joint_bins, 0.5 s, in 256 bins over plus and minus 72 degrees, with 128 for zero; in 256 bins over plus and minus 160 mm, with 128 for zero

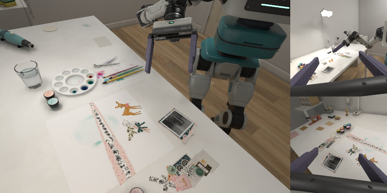R joints -14 54 27 143 -134 71 50, 462 -351 162, 85 6 -52, -13 -94 -31, 128. L joints 40 28 -7 98 118 -86 136, 449 85 290, -8 -99 -7, -100 8 5, 128. Torso joints 248. Camera 934 -362 497, -70 -8 -71, -18 98 7

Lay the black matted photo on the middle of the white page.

191 142 54 117 114 152 160 255 128 128 128 128 128 128 128 255 128
